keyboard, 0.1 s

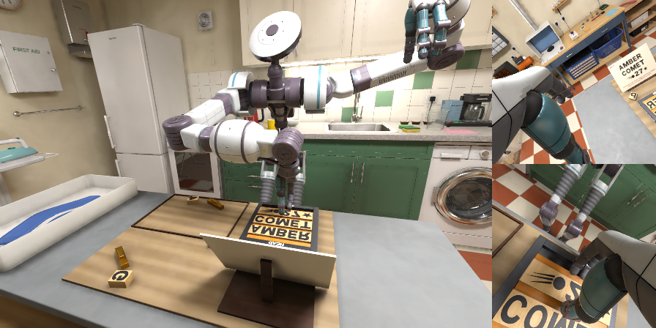R 114 413 729, -9 97 -23, 32 24 92, 53, tips 21 22 153, 30 94 155, 6 97 155. L 445 -59 646, 0 100 0, 31 0 95, 119, tips 21 14 152, 30 -130 154, 6 -130 154. Base. Camera 1288, -2 32 95, 100 5 0

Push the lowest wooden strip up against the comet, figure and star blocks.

R> d1 w2 x2 middle -1 -1 0
